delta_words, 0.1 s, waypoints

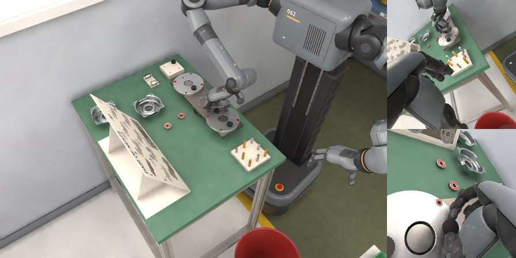R 69 1064 946, 0 100 0, -98 0 21, 9, tips 16 27 108, 25 62 109, 6 43 69, -13 40 62. L 405 882 536, 0 100 0, 68 0 -73, 96, tips 17 13 122, 29 -106 123, 6 -107 125, -18 -107 121. Base. Camera 1124, -2 78 62, 100 3 0

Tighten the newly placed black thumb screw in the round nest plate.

R right 3 down 1 near 2 cw 52 close 9t502506497i499492496m500500496r500500496 L left 1 tipaway 0 B499500500
